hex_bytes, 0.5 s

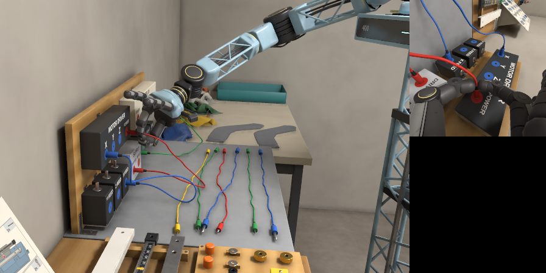R -166 357 1123, -48 42 -77, -4 -89 -46, 2, tips 0 -16 158, 30 124 157, 0 9 160, -30 124 157. Base. Camera 529, 1 30 95, 100 -4 0

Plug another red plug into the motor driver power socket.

75F807820800800800FFC8008C076A8007638758006E26F4800761874800800800
